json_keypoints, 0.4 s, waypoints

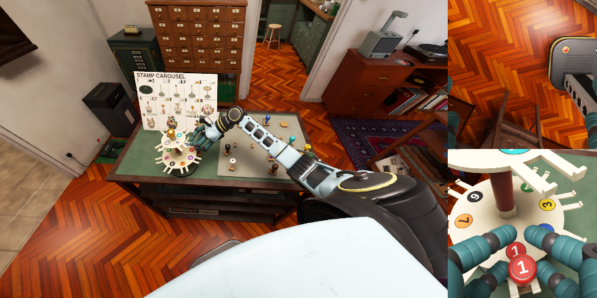R 547 -98 123, 23 79 -58, 96 -28 0, 5, tips 19 -12 129, 19 9 127, -19 18 131, -19 -18 131. L 293 450 398, 0 0 -100, 0 -100 0, 112, tips 19 66 131, 19 -66 131, -19 -66 131, -19 66 131. Base. Head -26 52. Camera 120 -32 622, 55 -27 -79, -44 -90 0
{"right": {"points": [519.5, -192.4, 191.8, 534.9, -94.6, 122.8, 558.8, -101.6, 122.8], "thumb": [18.5, -11.9, 128.8], "index": [18.6, 9.2, 127.4], "middle": [-18.6, 18.3, 130.7], "ring": [-18.6, -18.3, 130.7]}, "left": {"points": [293.2, 449.7, 518.1, 292.5, 384.2, 398.0, 292.8, 515.9, 398.3], "thumb": [18.6, 66.1, 131.0], "index": [18.6, -66.1, 131.0], "middle": [-18.6, -66.1, 131.0], "ring": [-18.6, 66.1, 131.0]}, "base": [0.0, 0.0, 0.000], "head": [-0.451, 0.916]}

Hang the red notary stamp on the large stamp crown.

{"right": {"points": [519.0, -192.7, 187.2, 519.7, -90.9, 118.0, 572.4, -106.1, 117.9], "thumb": [18.5, -28.4, 130.9], "index": [18.6, 28.6, 130.6], "middle": [-18.6, 28.4, 130.7], "ring": [-18.6, -28.4, 130.7]}, "left": {"points": [291.9, 449.6, 518.5, 292.0, 383.7, 398.5, 291.8, 515.4, 398.5]}, "base": [0.0, 0.1, 0.001]}
